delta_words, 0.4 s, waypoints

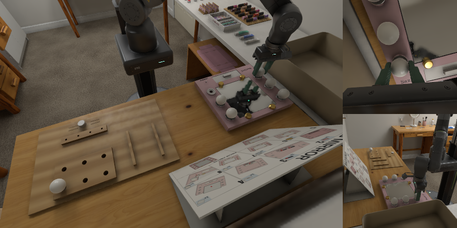R 389 493 589, 0 100 0, -98 0 -17, 38. Base. Camera 553, -2 81 59, 100 3 0

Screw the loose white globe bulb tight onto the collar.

R right 0 cw 55 close 6 B500500500
